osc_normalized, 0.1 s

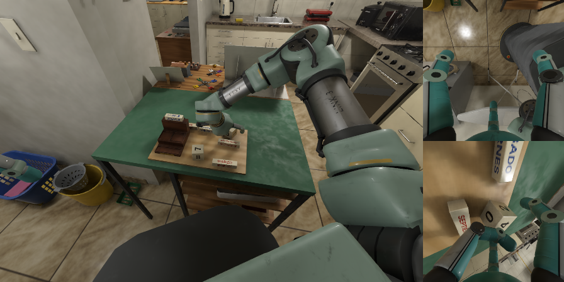R 560 -266 42, 30 -49 -82, 42 -70 57, 82, tips 0 27 99, 52 30 147, -52 30 147. L 288 254 342, 0 0 -100, 0 -100 0, 142, tips 0 82 147, 71 -41 147, -71 -41 147. Base. Head -19 47. Camera 101 -26 529, 64 -23 -73, -33 -94 0

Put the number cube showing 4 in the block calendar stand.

[0.000, 0.000, 0.000, 0.000, 0.000, 0.000, -0.15, 0.000, -0.002, -0.009, 0.000, 0.000, 0.000, 0.000, 0.000, 0.000, 0.000, 0.000, 0.000, 0.000, 0.000, 0.000, -1.00, 0.000, 0.000, 0.000, 0.000, 0.000, 0.000, 0.000, 0.000, 0.000, 0.000, 0.000, 0.000, 0.000, 0.000]
